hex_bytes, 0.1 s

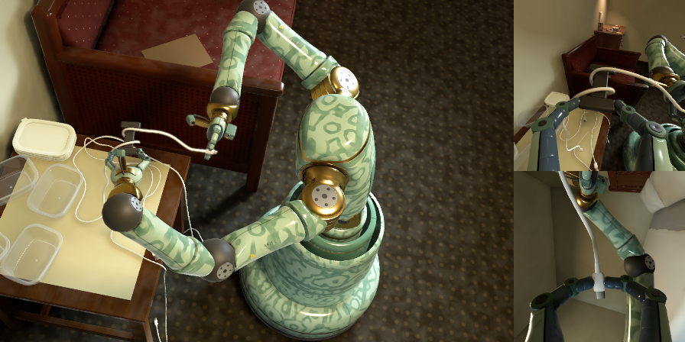R 4 989 616, -18 -23 -96, -22 96 -18, 8, tips 0 -10 85, 0 9 84. L -150 950 585, -7 37 93, 100 -3 9, 33, tips 0 19 96, 0 -24 97. Camera 1447, 9 86 50, 99 -10 0

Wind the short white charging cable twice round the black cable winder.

80C81B7FB7BC8037ABFFF80080080080080080080F809802800800800CB5800800800800800800
